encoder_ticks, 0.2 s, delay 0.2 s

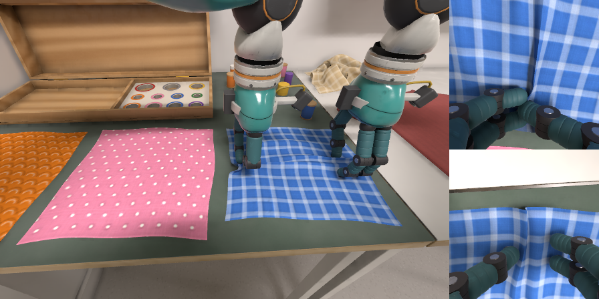R joints 88 62 -100 104 83 -59 -117, 435 -230 17, 0 -1 -100, -100 0 0, 28, tips 0 -13 146, 12 33 147, -12 32 147. L joints 89 18 -88 77 80 -73 80, 438 -57 13, 0 1 -100, -100 -1 -1, 0, tips 0 3 137, 12 -5 141, -12 -4 141. Torso joints 468. Base. Head -3 42. Camera 190 -4 264, 74 -4 -67, -5 -100 0
3044,2751,913,3233,2988,1372,718,28,0,-13,146,12,33,147,-12,32,147,3065,2250,1048,2922,2963,1216,2957,0,0,3,137,12,-5,141,-12,-4,141,468,0,0,2048,2013,2526

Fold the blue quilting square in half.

3042,2750,912,3234,2980,1377,724,19,0,-4,145,12,31,146,-12,31,147,3065,2250,1049,2922,2963,1216,2957,0,0,-6,135,12,5,139,-12,7,138,468,0,0,2048,2014,2526
